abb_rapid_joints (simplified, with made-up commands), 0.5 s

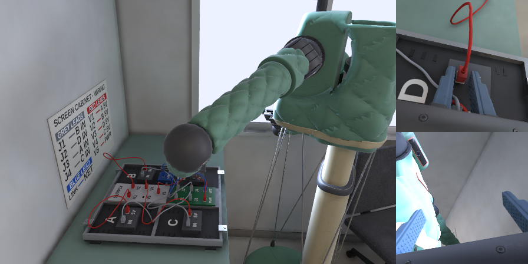R joints -44 29 -11 131 -8 76 58, 244 -188 1178, 20 47 86, 98 -15 -14, 110. L joints 46 74 -99 124 41 -6 4, 470 247 930, 34 -71 -62, -90 -43 0, 21. Torso joints 933. Base. Camera -108 1272 1664, 44 -80 -41, -88 -48 1
T_ROB_R: MoveAbsJ [-44.5,28.6,-10.7,130.7,-8.0,76.2,58.1], v10, fine, tool0;
T_ROB_R: g_MoveTo 110.0;
T_ROB_L: MoveAbsJ [46.2,73.7,-99.4,124.1,41.1,-6.4,4.4], v10, fine, tool0;
T_ROB_L: g_MoveTo 20.9;
Set_torso [932.8];
Set_base [0.0,0.0,0.0];

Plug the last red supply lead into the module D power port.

T_ROB_L: MoveAbsJ [58.9,78.0,-112.4,126.7,47.9,-3.6,-1.3], v150, fine, tool0;
Set_base [0.0,-0.1,0.0];
